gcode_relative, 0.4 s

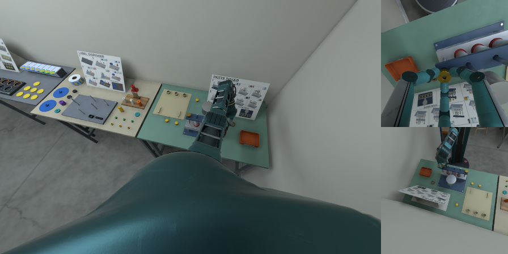R 503 -279 200, 0 0 -100, 93 38 0, 22, tips 0 -20 152, 17 10 152, -16 10 152. Base. Camera 98 -9 902, 48 -6 -87, -12 -99 0

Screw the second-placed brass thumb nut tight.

G91 G1 X0.6 Y0.2 Z0.5 A-0.1 B0.2 C8.4 S26.7
M100 (thumb) 0.0 -21.7 9.8
M100 (index) 25.5 14.8 16.4
M100 (middle) -25.6 14.3 16.4
